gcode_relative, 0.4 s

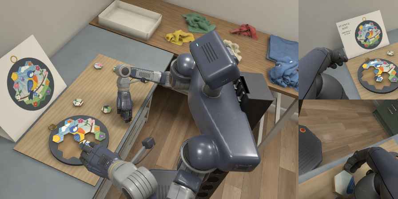R 308 -237 32, 0 0 -100, -19 98 0, 56, tips 15 11 124, 24 81 125, 7 83 125, -10 40 66, -22 39 59. L 377 216 384, -2 -50 -87, -89 41 -21, 96, tips 15 12 123, 21 -106 124, 4 -106 125, -13 -107 122, -28 -104 102. Base. Camera 345 646 1122, -11 -67 -73, -99 2 13

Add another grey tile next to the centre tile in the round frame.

T1 G91 G1 X0.6 Y0.4 Z-3.1 A0.0 B0.0 C0.0 S30.9
T1 M100 (thumb) 0.0 1.1 0.0
T1 M100 (index) -0.9 -1.6 0.1
T1 M100 (middle) 0.0 -2.8 -0.9
